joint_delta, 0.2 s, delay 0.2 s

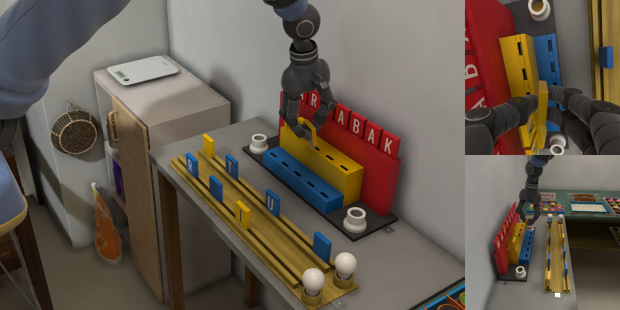R joints -23 139 7 112 -45 23 -14, 704 -527 189, 16 -5 -99, -88 44 -16, 7, tips 0 -16 177, 15 14 178, -15 14 178. Torso joints 570. Camera -241 -1166 841, 61 57 -54, 68 -73 0

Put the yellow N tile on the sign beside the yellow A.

R441477568473472469387493t500509497i500493497m500493497
